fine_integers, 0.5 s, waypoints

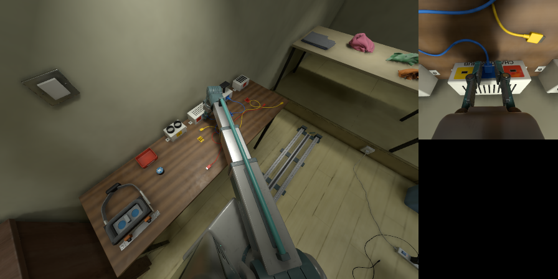R 446 679 48, 0 25 -97, -100 0 0, 26. Base. Camera 4 218 768, 37 37 -85, 70 -71 0
44603,67851,4832,-20884,20894,2660,2614,0,0,0

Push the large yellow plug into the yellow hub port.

44165,67095,7984,-21572,20293,2724,2593,3,1,3
